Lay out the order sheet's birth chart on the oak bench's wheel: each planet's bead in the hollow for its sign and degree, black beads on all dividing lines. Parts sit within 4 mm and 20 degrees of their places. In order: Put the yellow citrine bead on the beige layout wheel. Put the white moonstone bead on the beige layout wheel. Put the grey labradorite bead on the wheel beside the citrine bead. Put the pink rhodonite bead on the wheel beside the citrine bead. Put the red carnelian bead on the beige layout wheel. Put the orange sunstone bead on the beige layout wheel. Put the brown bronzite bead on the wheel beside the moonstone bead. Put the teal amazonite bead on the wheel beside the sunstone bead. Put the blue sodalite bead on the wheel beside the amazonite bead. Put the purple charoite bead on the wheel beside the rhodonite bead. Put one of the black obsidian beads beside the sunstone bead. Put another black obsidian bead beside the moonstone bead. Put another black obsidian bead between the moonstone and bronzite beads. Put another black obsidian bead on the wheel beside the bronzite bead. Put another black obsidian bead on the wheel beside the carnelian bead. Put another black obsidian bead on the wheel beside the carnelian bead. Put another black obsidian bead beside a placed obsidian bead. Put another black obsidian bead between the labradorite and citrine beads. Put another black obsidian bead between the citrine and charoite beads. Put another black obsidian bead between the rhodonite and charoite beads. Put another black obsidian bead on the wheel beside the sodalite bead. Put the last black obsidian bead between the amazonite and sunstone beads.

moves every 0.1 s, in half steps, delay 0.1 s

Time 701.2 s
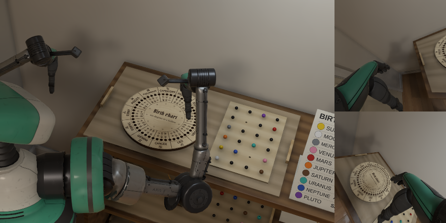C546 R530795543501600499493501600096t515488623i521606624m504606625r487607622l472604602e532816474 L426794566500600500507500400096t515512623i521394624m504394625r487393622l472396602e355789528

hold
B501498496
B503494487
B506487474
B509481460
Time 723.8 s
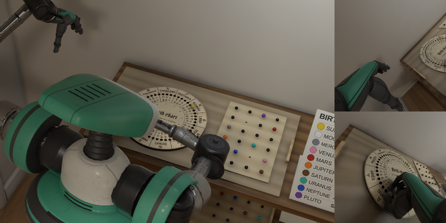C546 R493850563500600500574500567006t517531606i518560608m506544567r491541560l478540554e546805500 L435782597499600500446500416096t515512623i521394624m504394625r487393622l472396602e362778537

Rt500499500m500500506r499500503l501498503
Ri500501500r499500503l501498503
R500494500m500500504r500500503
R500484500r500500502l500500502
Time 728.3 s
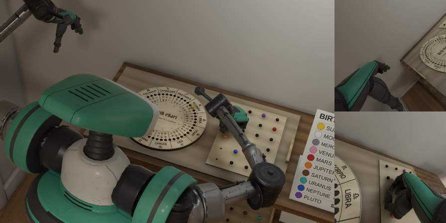C546 R572852567500600500577500564002t517533606i518557607m507544571r490541564l479539557e580798469 L435782597499600500445500416096t515512623i521394624m504394625r487393622l472396602e362779537

R500492500m500500497r500500497l500500498
R500482500m500500497r500500497l500501498
R497470502500502500500
R489462505500504500500
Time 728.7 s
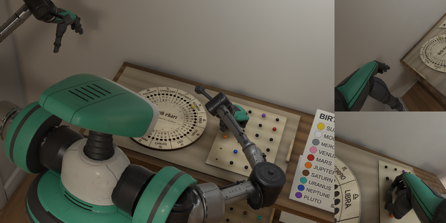C546 R572850567500600500577500564002t517533606i519557608m507544568r490541560l479540555e581798469 L435782597499600500445500416096t515512623i521394624m504394625r487393622l472396602e362779537

R474464516500510500500m500500498r500501499l500501499e488482528
R457472525500516500500e476486546
R439484538500522500500e460492565
R421494548500528500500e439500584
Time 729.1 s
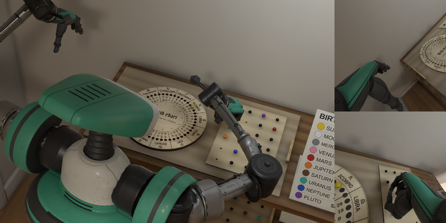C546 R566844570500600500582500558002t517533606i519557608m507544566r490541559l478541554e578795474 L435782597499600500445500416096t515512623i521394624m504394625r487393622l472396602e362778537

R413500554498532501500e424502590
R413504554498532501500e414502587
R427506546500528500500
R444506535502522499500
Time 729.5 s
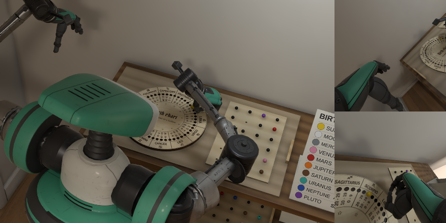C546 R550844581499600500592501539002t517533606i519557608m507544566r490541559l478541554e564795491 L435782597499600500446500416096t515512623i521394624m504394625r487393622l472396602e362778537

R463506521500514500500
R478504513500508500500
R490502507
hold
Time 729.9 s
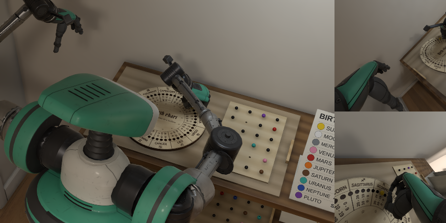C546 R543845585500600500595500530002t517533606i519557608m507544566r490541559l478541554e554795499 L435782597499600500445500416096t515512623i521394624m504394625r487393622l472396602e362778537

hold
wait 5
R499508498
R500516497
R500522497
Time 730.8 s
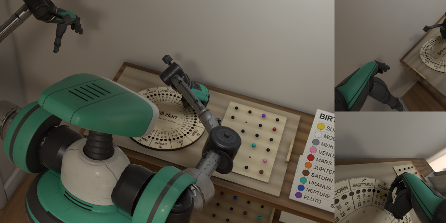C546 R542845586500600500595500530002t517533606i519557608m507544566r490541559l478541554e553796499 L435782597499600500446500416096t515512623i521394624m504394625r487393622l472396602e362778537

R502522499500502500500t501501500i500497499
R500516500i500499500
R500510500t500499500i500501500
Rt499498500
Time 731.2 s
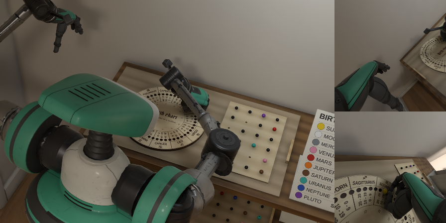C546 R542850585500600500596500530002t518533607i518557609m507544566r490541559l478541554e553798499 L435782597499600500446500416096t515512623i521394624m504394625r487393622l472396602e362778537

R500502500t499497501i500502499
Rt500497501i500502500
Rt500495500i499507500m500500501r500500501l500500501
Rt500497499m500500505r500499503l500498503
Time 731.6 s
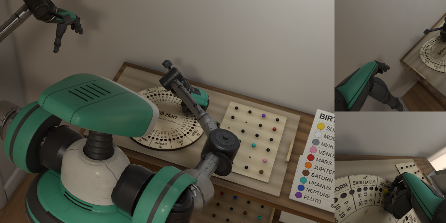C546 R542850585500600500596500530006t517530607i519560608m507544566r490541559l478541554e552798499 L435782597499600500446500416096t515512623i521394624m504394625r487393622l472396602e362778537

Rt500499499i499505499m500500506r500499505l500499504
Rm500500506r500499505
R500494500r500499503l501499502
R500484500m500500502r500500502l501499502
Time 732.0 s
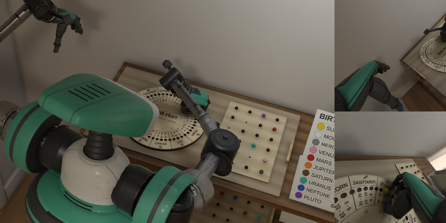C546 R542850585500600500596500530012t517528606i518566608m507544572r490540564l478540557e552798499 L435782597499600500445500416096t515512623i521394624m504394625r487393622l472396602e362778537

R502474496500498500500l500500501
R509468489m500500501l500500501
R521470478500496500500t500499500l500500501
R537478466500492500500e552488466
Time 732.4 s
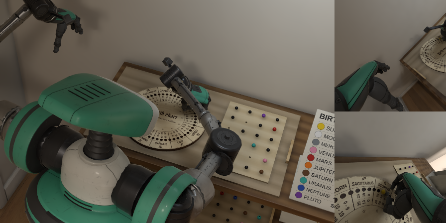C546 R543846585500600500595500530012t517528606i518566608m507544574r490540566l478539559e554797498 L435782597500600500445500416096t515512623i521394624m504394625r487393622l472396602e362778537

R553488450500488500500e571492448
R567494436500486500500e582498428
R575498426500484500500e582502415
R578498423500482500500e575500406
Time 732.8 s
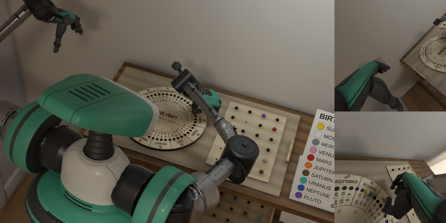C546 R553843576500600500593500537013t517527606i518566608m507544574r490540566l479539560e567795489 L435782597500600500446500416096t515512623i521394624m504394625r487393622l472396602e362779537

R577500422500482500500e568498401
R578500423500482500500e558494398
R578500423498482501500e550492397
R579498425498484501500e542490392
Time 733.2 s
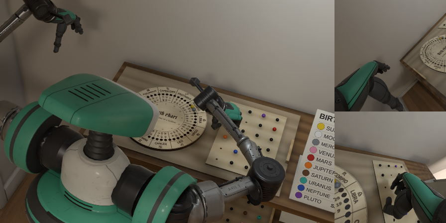C546 R568843560500600501588499548013t517527606i517566608m507544574r490540566l479539560e581795469 L435782597500600500445500416096t515512623i521394624m504394625r487393622l472396602e362778537

R580500422500484500500e532490392
R578500423500484500500e524488391
R575502426500482500500
R573506429500484500500
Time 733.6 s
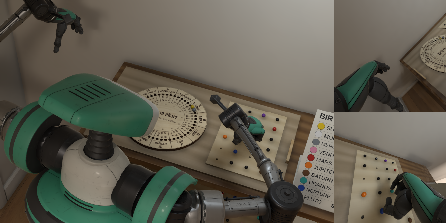C546 R584843545500600500581500558013t517527606i517566608m507544574r490540566l479539560e588793447 L435782597500600500445500416096t515512623i521394624m504394625r487393622l472396602e362778537

R561510440500486500500
R547512455500490500500
R530510469500494500500
R519508482500496500500
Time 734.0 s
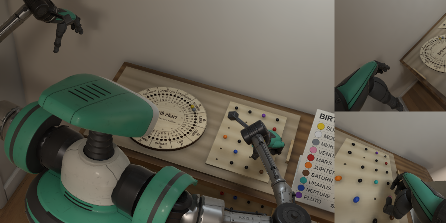C546 R596845533500600500575500566013t517527606i517566608m507544574r490540566l479539560e589791431 L435782597500600500445500416096t515512623i521394624m504394625r487393622l472396602e362778537

R509504491
R505502497
hold
hold
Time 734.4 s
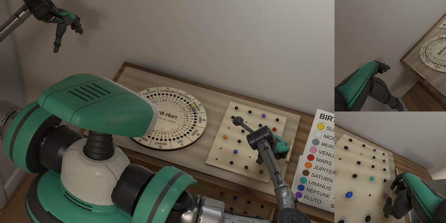C546 R599846530500600500574500567013t517527606i517566608m507544574r490540566l479539560e588791428 L435782597499600500446500416096t515512623i521394624m504394625r487393622l472396602e362778537

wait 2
R497508500
R496516501
R494524502
R497524502t500503500i500497500
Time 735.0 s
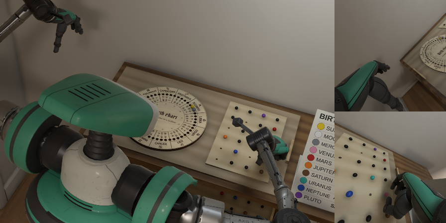C546 R599848530500600500574500567013t517527606i517566608m507544574r490540566l479539560e588791428 L435782597499600500445500416096t515512623i521394624m504394625r487393622l472396602e362778537

R500520500t500505500i500495500
R502512499
Ri501495500
Rt500502500i501495500
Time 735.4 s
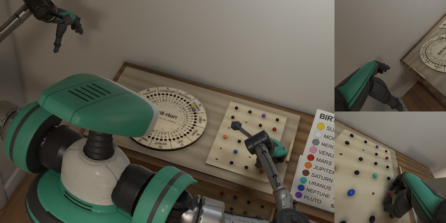C546 R598852530500600500574500567007t517531606i518562608m507544574r490540566l479539560e588792428 L435782597499600500445500416096t515512623i521394624m504394625r487393622l472396602e362778537

Ri501495500
Rt500502500i500498500
Rt500499499i500499499
Rt500502498i500497498m500500498r500500498l500500498
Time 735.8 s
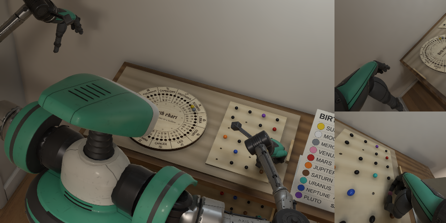C546 R598852530500600500574500567003t517533607i519558608m507544574r490540566l479539560e588792428 L435782597499600500445500416096t515512623i521394624m504394625r487393622l472396602e362778537

Rm500500497r500500497l501500497
Rm500500497
Ri501497499m500500497r500500497l501501497
R500492500m500500497r500500497
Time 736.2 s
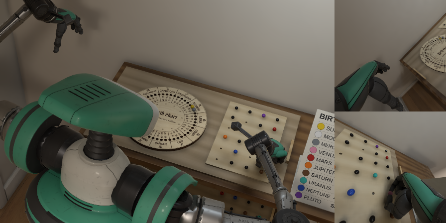C546 R598852530500600500574500567002t517533605i518558607m507544571r491540563l479539557e588792428 L435782597499600500445500416096t515512623i521394624m504394625r487393622l472396602e362778537

R500482500m500500497
R495470503m500500497r499501498l500501498
R490462510
R477464523e504490524
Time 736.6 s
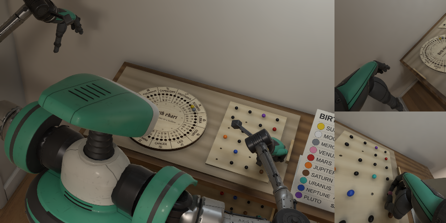C546 R598848531500600500574500567002t517534606i519558608m507544567r490541560l479540554e588792429 L435782597499600500446500416096t515512623i521394624m504394625r487393622l472396602e362778537

R462474539500498500500
R444484556
R430492574498496501500
R418498585
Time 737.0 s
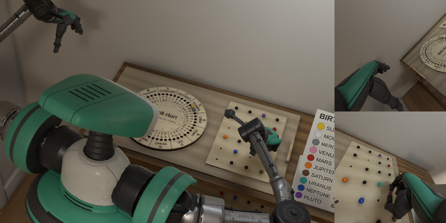C546 R590843539500600500573500568002t517534606i519558608m507544567r490541560l479541554e589792440 L435782597499600500446500416096t515512623i521394624m504394625r487393622l472396602e362779537

R416500589500498500500e484510606
R416500589502498499500e476506605
R417498587502496499500
R414500587500496500500
